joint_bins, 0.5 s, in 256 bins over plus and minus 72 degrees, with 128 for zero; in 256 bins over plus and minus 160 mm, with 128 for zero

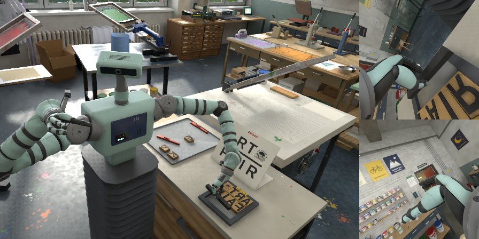R joints 30 82 29 132 65 -83 147, 396 -346 677, 88 48 3, 44 -82 35, 81, tips 13 -10 103, 18 89 104, 3 90 105. L joints 49 80 -79 97 -56 41 68, 411 316 70, 23 -4 -97, -1 100 -4, 15, tips 13 -25 104, 19 -52 105, 3 -54 105. Torso joints 363. Base. Camera 1043 -560 1083, -65 58 -49, 63 77 9

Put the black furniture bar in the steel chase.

128 128 128 128 128 128 128 255 128 128 128 128 128 128 128 128 128 132 120 126 118 124 129 130 0 128 128 128 128 128 128 128 128 128 128 128 128 128
